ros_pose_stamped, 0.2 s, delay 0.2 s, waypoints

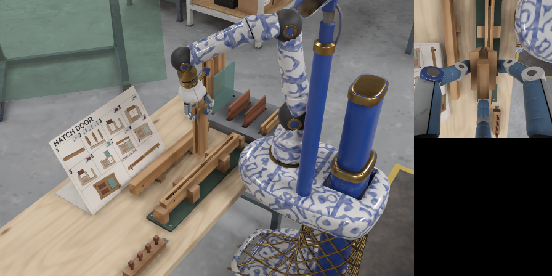R 364 165 274, -1 -30 -95, -85 51 -15, 30, tips 0 -24 146, 21 13 146, -17 11 145. Base. Camera -423 1317 1286, 42 -65 -63, -84 -55 0
pose: {position: {x: 0.3641, y: 0.1650, z: 0.2740}, orientation: {x: 0.480, y: -0.864, z: 0.130, w: 0.077}}
gripper: {position: 0.0299}
thumb: {thumb_x: 0.0000, thumb_y: -0.0237, thumb_z: 0.1463}
index: {index_x: 0.0215, index_y: 0.0128, index_z: 0.1459}
middle: {middle_x: -0.0171, middle_y: 0.0108, middle_z: 0.1448}
base: {forward: 0.0000, left: 0.0000, turn_left: 0.000}

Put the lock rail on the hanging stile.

pose: {position: {x: 0.3491, y: 0.1702, z: 0.2670}, orientation: {x: 0.475, y: -0.867, z: 0.132, w: 0.078}}
gripper: {position: 0.0149}
thumb: {thumb_x: 0.0010, thumb_y: -0.0116, thumb_z: 0.1413}
index: {index_x: 0.0102, index_y: -0.0019, index_z: 0.1382}
middle: {middle_x: -0.0161, middle_y: 0.0088, middle_z: 0.1448}
base: {forward: 0.0003, left: 0.0002, turn_left: 0.000}
